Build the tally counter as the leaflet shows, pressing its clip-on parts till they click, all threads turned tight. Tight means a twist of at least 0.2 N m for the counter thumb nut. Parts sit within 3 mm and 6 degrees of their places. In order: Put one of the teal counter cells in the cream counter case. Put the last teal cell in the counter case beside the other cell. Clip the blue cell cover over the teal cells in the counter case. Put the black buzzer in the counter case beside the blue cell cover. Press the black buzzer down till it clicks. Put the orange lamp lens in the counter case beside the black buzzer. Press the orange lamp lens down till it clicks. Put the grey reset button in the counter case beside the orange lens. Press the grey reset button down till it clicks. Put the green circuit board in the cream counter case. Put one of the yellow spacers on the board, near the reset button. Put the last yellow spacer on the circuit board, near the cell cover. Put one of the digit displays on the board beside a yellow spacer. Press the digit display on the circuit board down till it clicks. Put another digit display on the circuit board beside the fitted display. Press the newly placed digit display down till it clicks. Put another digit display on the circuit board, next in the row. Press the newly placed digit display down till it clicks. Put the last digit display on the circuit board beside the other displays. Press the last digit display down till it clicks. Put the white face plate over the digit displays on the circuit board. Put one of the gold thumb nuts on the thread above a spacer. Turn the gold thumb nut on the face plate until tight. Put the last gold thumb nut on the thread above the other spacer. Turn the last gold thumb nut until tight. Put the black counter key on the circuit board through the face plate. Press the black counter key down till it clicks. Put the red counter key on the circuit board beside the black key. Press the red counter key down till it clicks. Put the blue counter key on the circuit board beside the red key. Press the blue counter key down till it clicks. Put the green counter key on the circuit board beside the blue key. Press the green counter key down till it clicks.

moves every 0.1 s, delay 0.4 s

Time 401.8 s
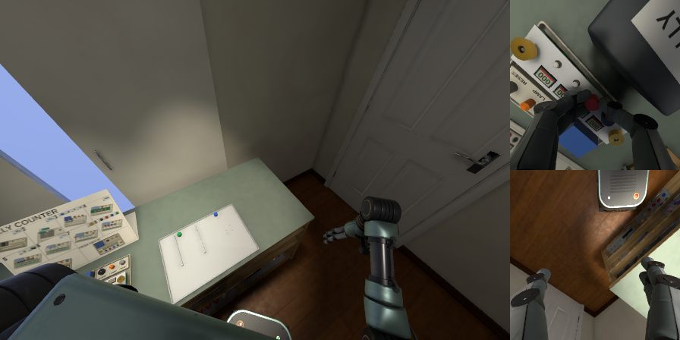C546 R585662312499600500403499523126t500425646i512574647m488574647e569630239 L334708275500600504471504404009t500512644i512487645m488484646e370588240 E514546

L501503500t500478489i500518493m500519493
L501500500t500492497i500506498m500507498
L501499500t500501500i500499500m500499500
L501499500t500502500i500498500m500498500
Lt500502499i500497500m500497500
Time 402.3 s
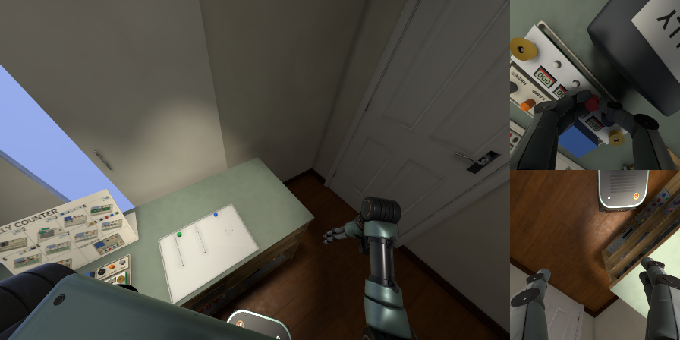C546 R586662312500600500403500523126t500425646i512574647m488574647e569630239 L334708274501600504471504404010t500512643i512487645m488484645e371587239 E514546

Lm500497500
L501499499
L501498499
L501496499m500497501
L501492500m500499500
L501488500m500501500
L501488503
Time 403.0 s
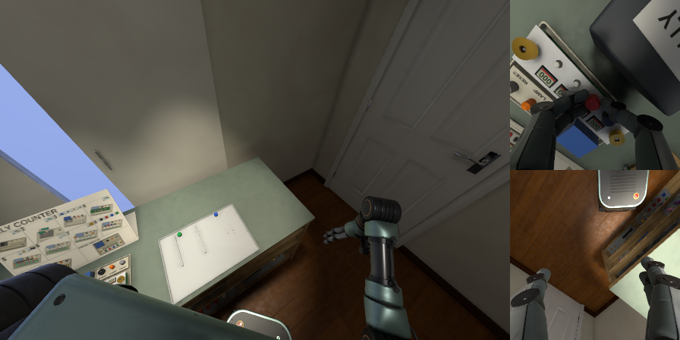C546 R586662312500600500403500523126t500425646i512574647m488574647e570630239 L335708274501600505471505404017t500516643i512483646m488482645e371586239 E514546

L503489507499500500500t500502501i500498500m500500501
L504493512t500504502i500497501
L505497513498500501500t500504502m500499501
L504500510t500504501m500499500
L502502505499500500500i500499500
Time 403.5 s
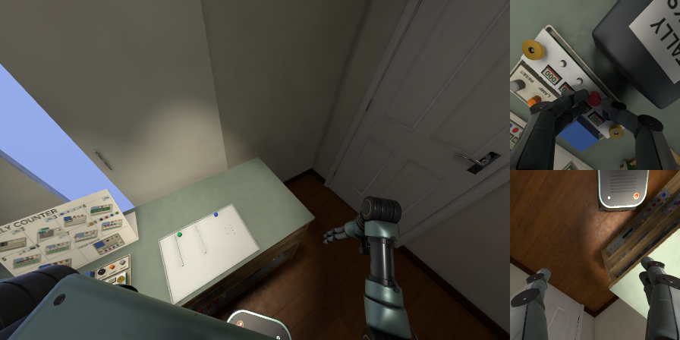C546 R586662312500600500403500523126t500425646i512574647m488574647e570630239 L336704275501600504471505404017t500516643i512483646m488481646e368580241 E514546

L501505501i500499500
L501508499
L501509498t500501501
L501512499
L501514499
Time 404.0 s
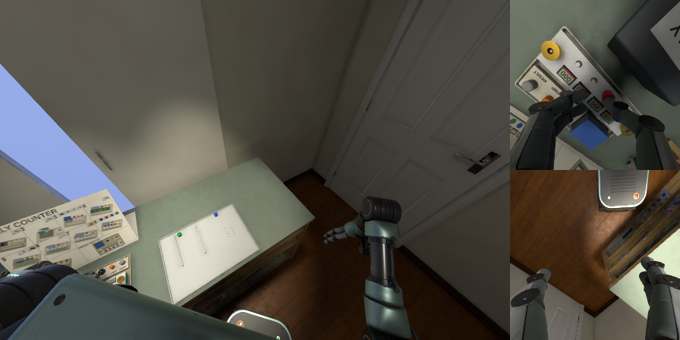C546 R586662312500600500403500523126t500425646i512574647m488574647e570630238 L337703280501600502471502404025t500522645i512480647m488479646e369583242 E514546

L501517500t500504503
Lt500505504
Lt500507506
Lt500509506
Lt500510507
